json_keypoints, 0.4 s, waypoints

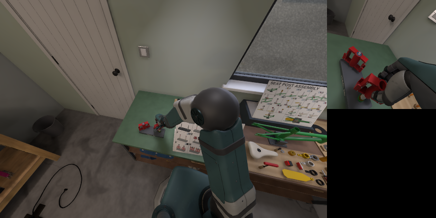R 364 406 147, -2 4 -100, 67 74 1, 19, tips 14 28 124, 24 62 126, 6 63 125. Base. Head 25 52. Camera 8 205 858, 56 26 -79, 42 -91 0
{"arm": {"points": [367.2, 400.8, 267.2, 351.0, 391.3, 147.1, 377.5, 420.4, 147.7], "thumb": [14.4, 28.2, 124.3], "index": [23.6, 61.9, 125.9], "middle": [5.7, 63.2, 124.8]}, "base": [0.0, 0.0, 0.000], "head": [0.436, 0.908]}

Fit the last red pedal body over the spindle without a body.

{"arm": {"points": [366.9, 400.9, 233.2, 355.7, 396.5, 113.2, 372.8, 415.3, 113.6], "thumb": [17.2, 49.1, 117.4], "index": [21.3, 48.1, 121.0], "middle": [6.2, 55.4, 121.6]}, "base": [0.0, 0.0, -0.001]}
